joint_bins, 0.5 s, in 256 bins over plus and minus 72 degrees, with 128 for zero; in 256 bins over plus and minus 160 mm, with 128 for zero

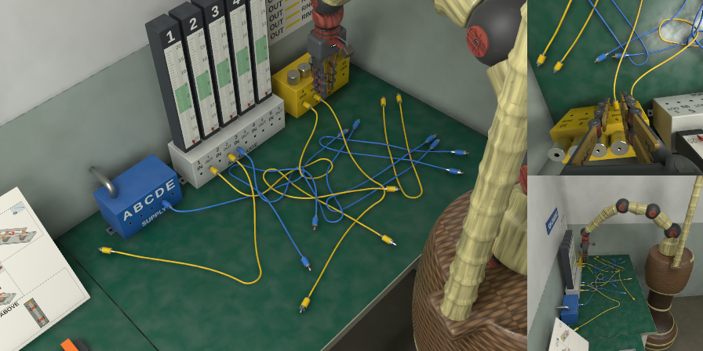R joints -4 52 22 60 0 44 -13, 776 50 108, 4 0 -100, -29 96 -1, 21. Torso joints 334. Base. Camera -404 604 1186, 64 -19 -74, -35 -93 -6

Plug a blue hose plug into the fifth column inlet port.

128 116 135 141 125 120 196 63 128 128 128 128
